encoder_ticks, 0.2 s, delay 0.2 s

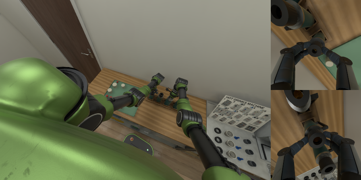R joints -15 41 40 9 -106 22, 656 -62 189, 24 -3 -97, 97 -10 24, 36, tips 0 -27 144, 12 27 146, -12 27 146. L joints -10 37 42 -12 -106 -24, 631 133 156, 14 -10 -98, -82 54 -18, 26, tips 0 22 144, 12 -20 146, -12 -21 146. Torso joints 828. Base. Head 31 58. Camera 95 36 1020, 46 27 -85, 51 -86 0
1877,2520,2500,2153,848,2298,36,0,-27,144,12,27,146,-12,27,146,1932,2466,2528,1917,838,1774,26,0,22,144,12,-20,146,-12,-21,146,828,0,0,2048,2395,2703

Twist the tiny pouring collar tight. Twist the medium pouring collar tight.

1887,2491,2548,2335,1041,2920,22,0,-7,138,12,10,142,-12,11,142,1911,2405,2631,1716,1040,1165,11,0,4,137,12,-6,141,-12,-6,141,828,0,0,2048,2394,2703
